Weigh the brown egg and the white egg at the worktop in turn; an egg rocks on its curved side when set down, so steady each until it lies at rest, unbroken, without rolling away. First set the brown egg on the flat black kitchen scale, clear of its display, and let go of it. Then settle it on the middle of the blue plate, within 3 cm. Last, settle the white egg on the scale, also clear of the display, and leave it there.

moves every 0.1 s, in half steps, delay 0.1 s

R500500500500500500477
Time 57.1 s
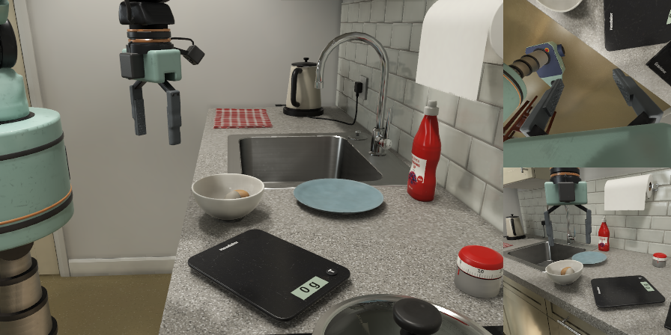C519 R462543416500600500574500433080e396429456

R505504516498496498500
R513510540496492494500
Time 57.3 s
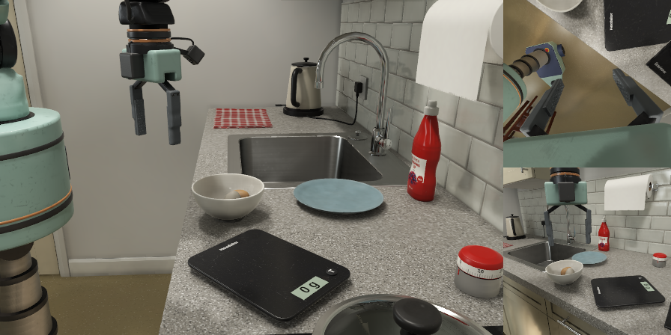C519 R462543416500600500574500433080e396429456

R526518569490482488500
R535526593485474484500
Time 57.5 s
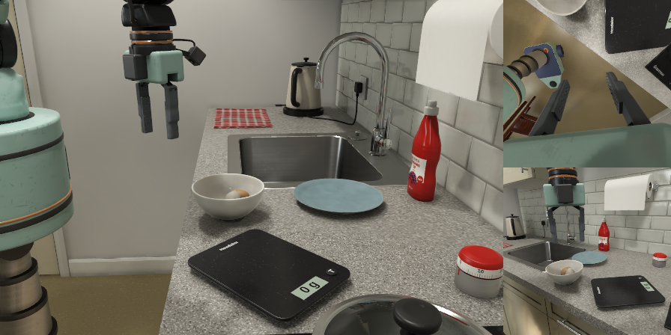C519 R463544420502600499576498434057e396428457

R544534605481468481500
R546540605479466479500
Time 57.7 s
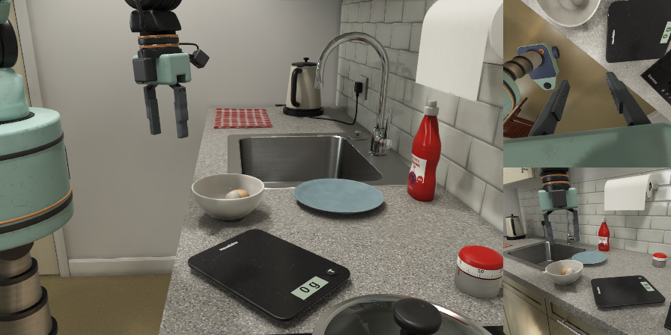C519 R466546427506600495580492441057e396427461

R545542601477464479500
R545542595475464479500
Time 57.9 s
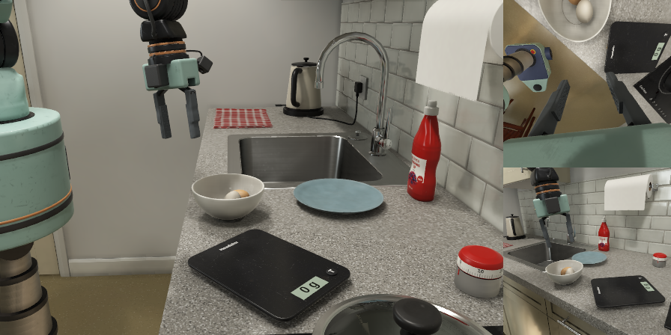C519 R470550435513599490585484449057e398426465

R543544589473464481500
R541544583475466483500
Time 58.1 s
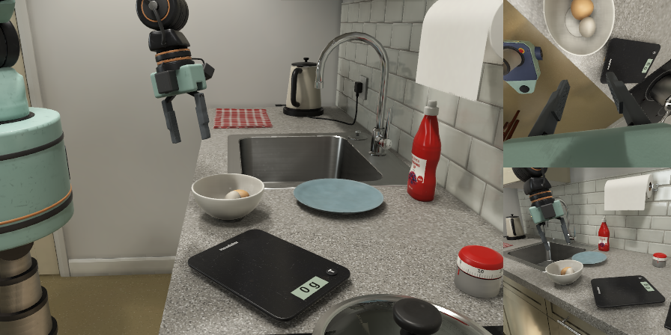C519 R474553443520597484588476459057e400425470

R539546575475470485500
R536548569478474487500
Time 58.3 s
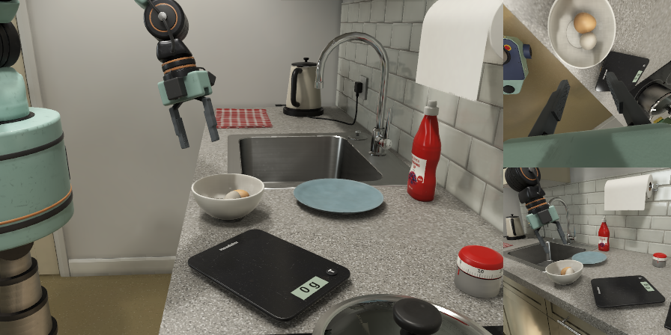C519 R477557449526595480590469470057e404426477

R536550565478476489500
R536552559480476491500
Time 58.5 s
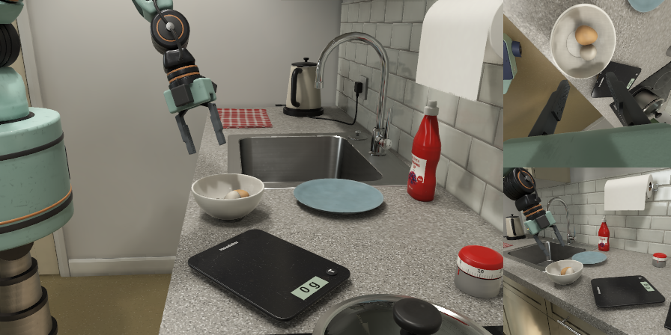C519 R480561455531592476591464478057e409427486

R536562549480478491500
R533564535482482491500
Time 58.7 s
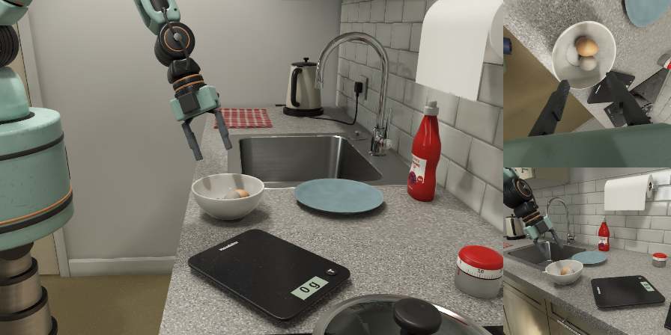C519 R482564459534590474591462484057e415431497

R525548521486488492500
R514526512
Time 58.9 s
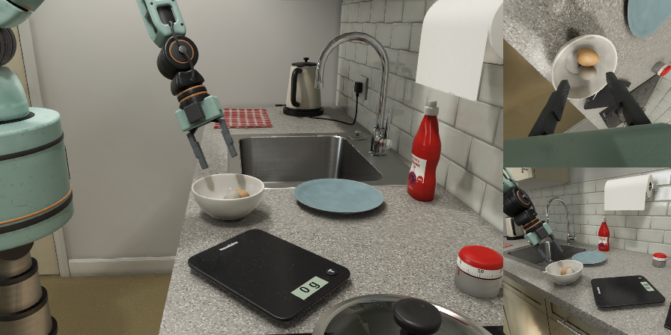C519 R484570462537588471591459491057e421437508

R504508502
hold
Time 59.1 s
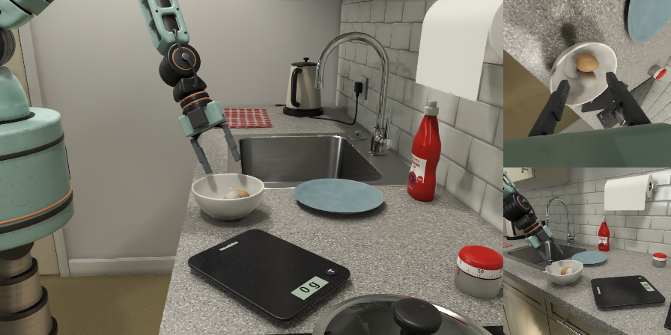C519 R486573463540586469590457495057e423441515

hold
R500502498502498502500
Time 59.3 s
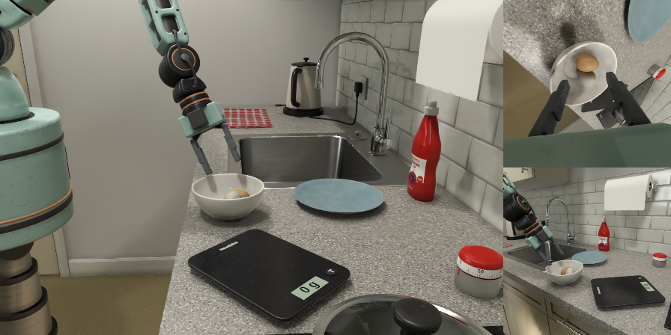C519 R486573463540586469590457495057e424442516

R502512488510488502500
R507524476518478499500e508494386
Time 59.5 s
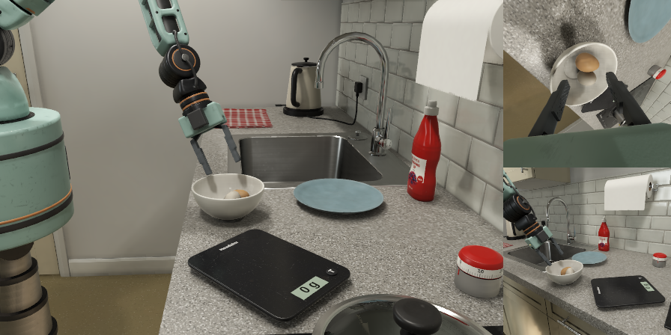C519 R486573463540586469590457496057e424442516

R511532468526470497500e507500350
R515538471530464495500e504510338
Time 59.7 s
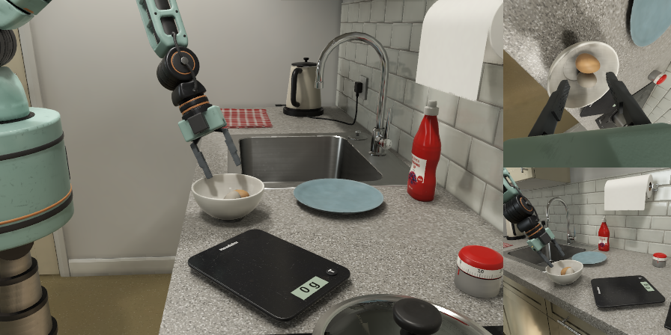C519 R487576461541588477590457499057e425441508

R523548483528466495500
R530560491524470495500
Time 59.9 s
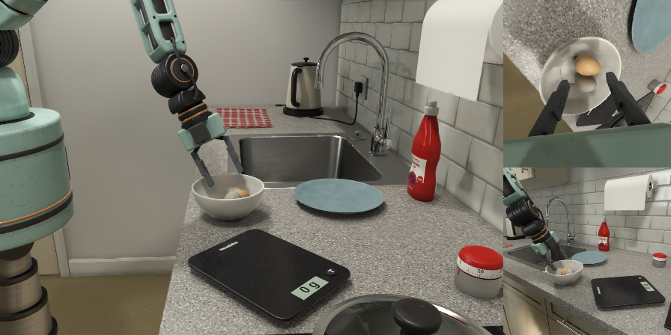C519 R488579459544589488590456505057e425442496

R534566497518480495500
R532560501
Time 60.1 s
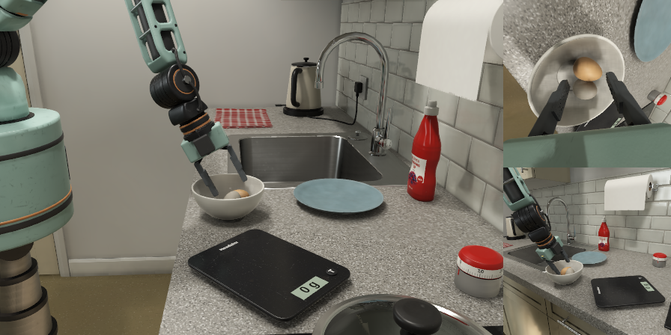C519 R490582458545589495589455508057e427445485

R522542501
hold
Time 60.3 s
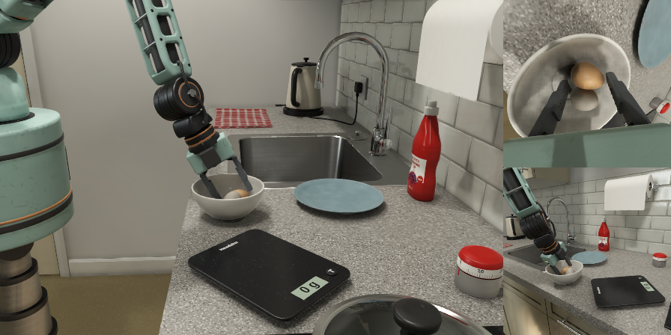C519 R494589458547589501588454510057e430450480

hold
R500502500500500500491
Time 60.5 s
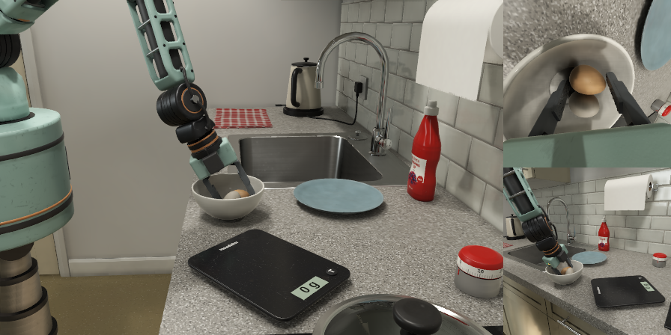C519 R494590458547588502588453510057e431452480

hold
hold
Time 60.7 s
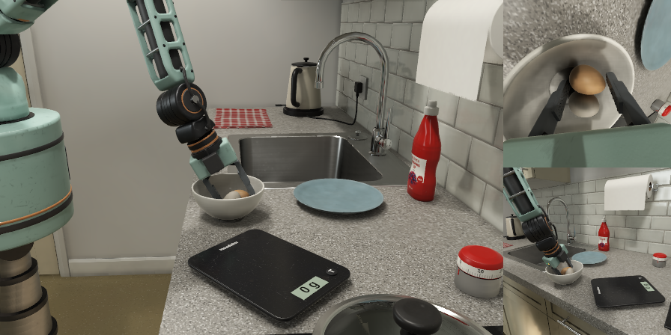C519 R494591458547588502588453510057e431452480

R500500500
hold
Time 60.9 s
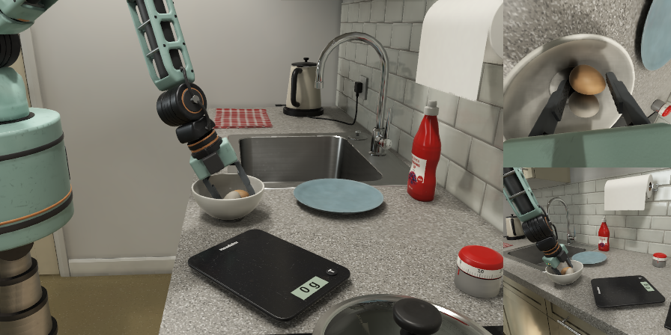C519 R494591458547588502588454510051e431452480

hold
hold
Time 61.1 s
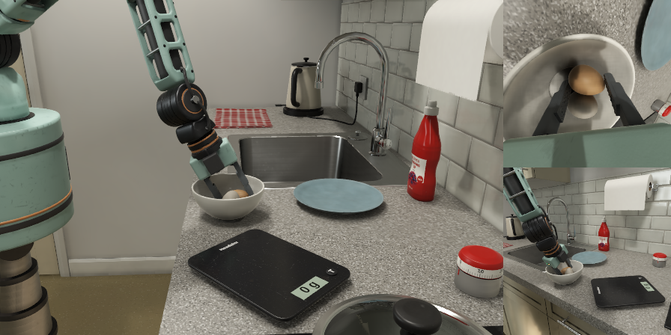C519 R494591458547588502588454510050e431452480

R500500500500500500497
hold
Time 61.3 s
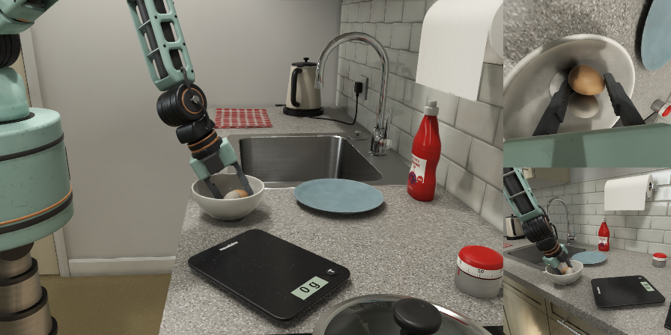C519 R494591458547588502588454510050e431452480

hold
R498486504
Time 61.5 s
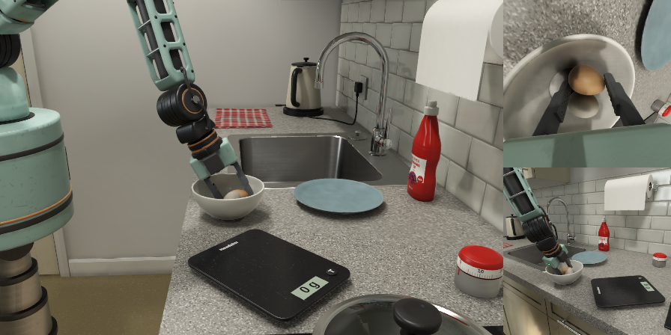C519 R495591458547588502588454510050e431452480

R494472510500502500500
R490446514504506500500
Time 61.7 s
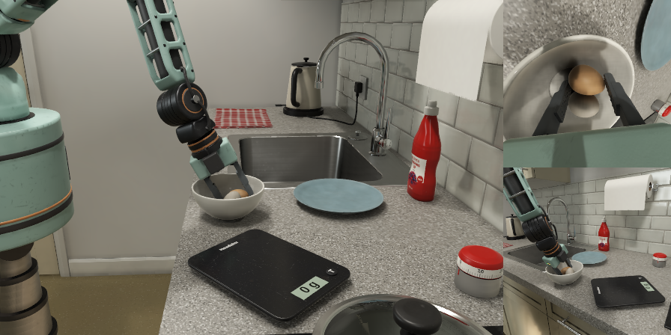C519 R494590459546589502588454510050e431452480

R488430514508512502500
R492432496512516504500e442448442
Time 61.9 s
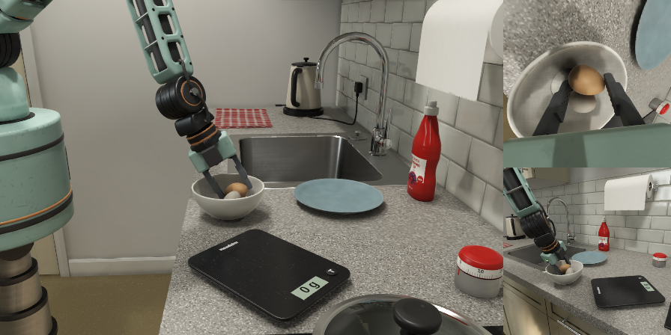C519 R494586460546589502588454508050e429449480

R497444476514520506500e450464438
R505458460516522505500e471480465
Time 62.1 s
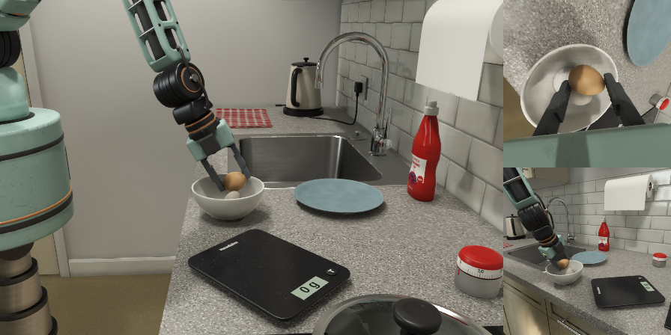C519 R493580460545589503589455502050e425444477

R506464454516524505500e490488502
R506468446520528507500
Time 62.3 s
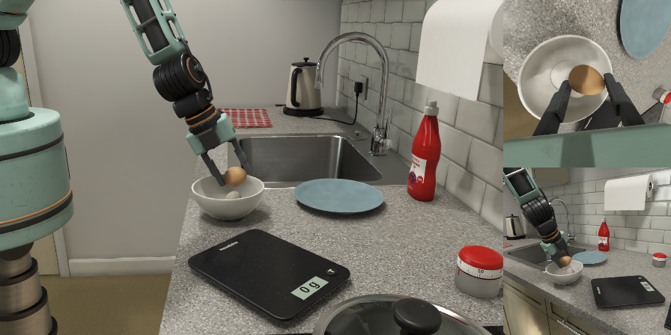C519 R494577457545589504589456495050e421442472

R509470422528540511500
R514476395537554515500
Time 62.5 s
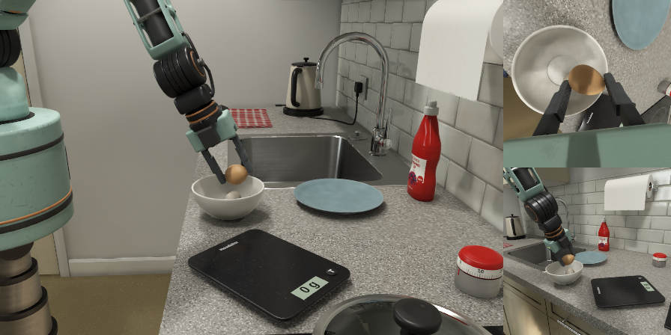C519 R494575454544590505590457489050e421442474

R518486375541566521500
R520494369543572523500
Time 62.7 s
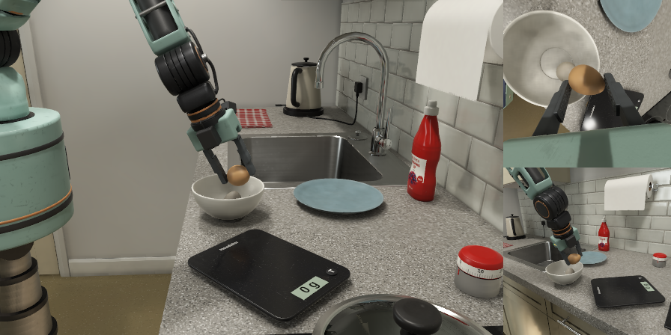C519 R496573444541591508588464468050e424444476

R520504369543574525500
R521514367543574525500
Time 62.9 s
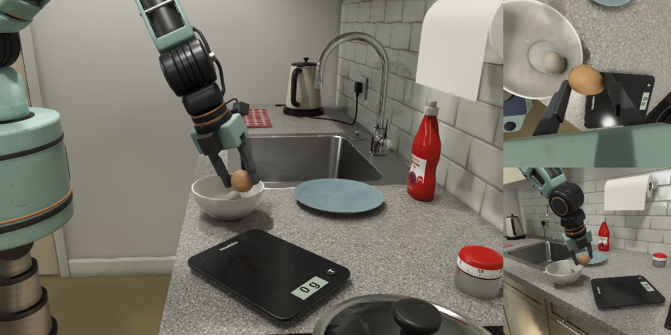C519 R497572436537592511584472453050e428449476

R523526365541574527500
R523538367537572527500
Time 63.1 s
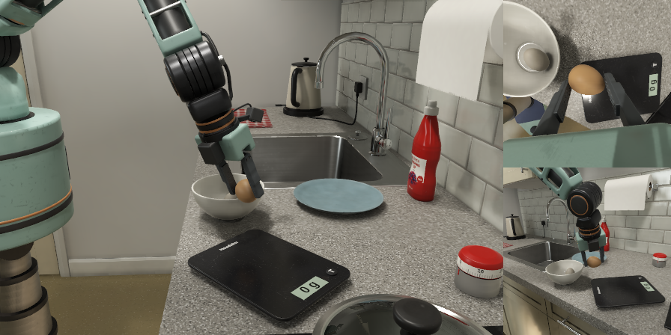C519 R499574423533593516570487430050e432456472

R520552385531562525500
R517560407525550519500
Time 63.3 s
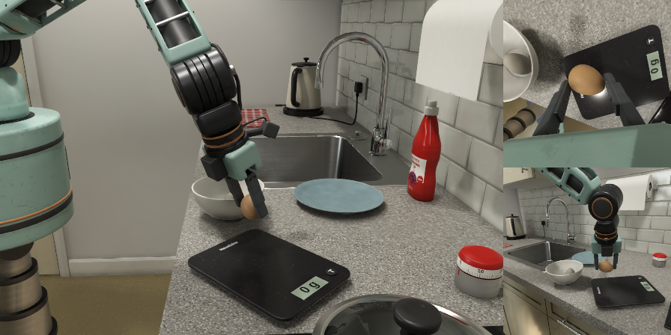C519 R501577412529594519556500417050e435467466

R510562440516536513500
R505556468510522508500e501570458
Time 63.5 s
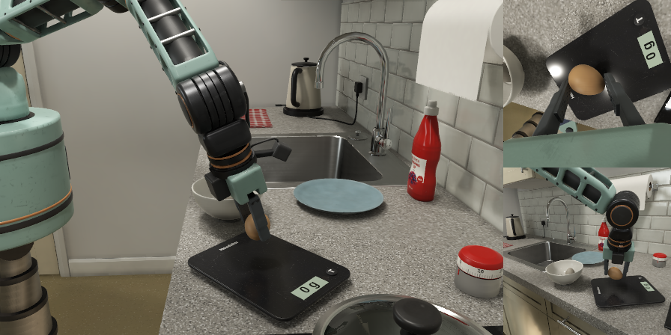C519 R503582405526594522544509410050e437478459

R502538486504512504500e499538478
R500520496
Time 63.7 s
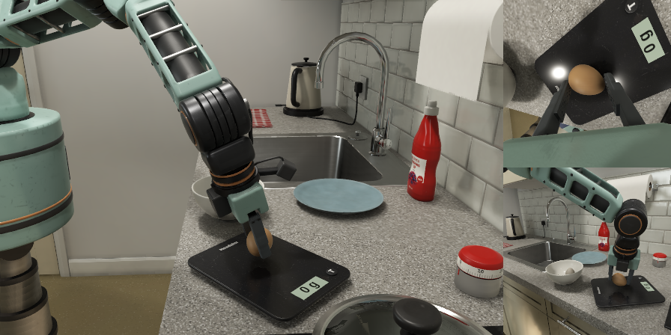C519 R503585402525594523539512409050e437485455

hold
R500502500
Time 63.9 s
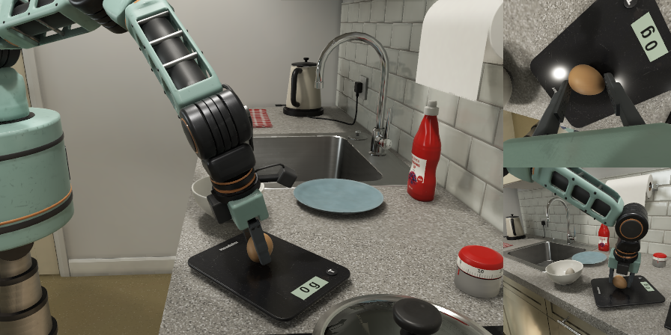C519 R503588402525594523537513408050e437487454

hold
hold
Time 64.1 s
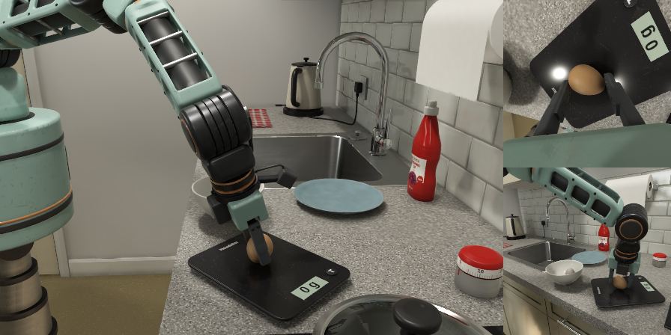C519 R503588402525594523536513408050e437487454

R500502500
R500506500
R500508500
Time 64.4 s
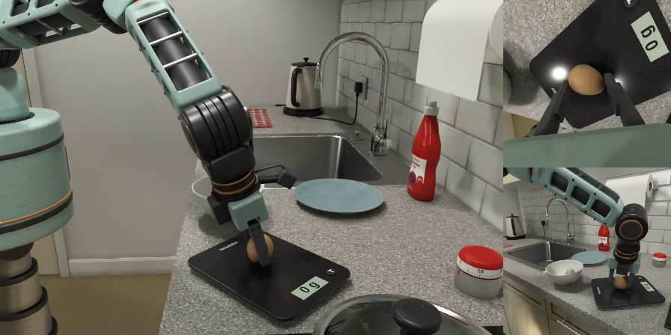C519 R503588402525594523537513408050e437487454

R500508500
R500508500
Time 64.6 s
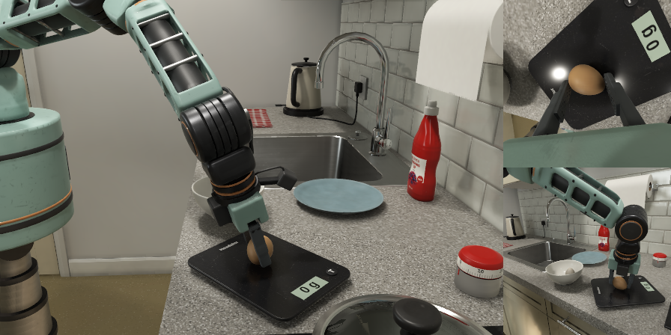C519 R503589402525594523537513408050e437487454

R500508500
R500498500
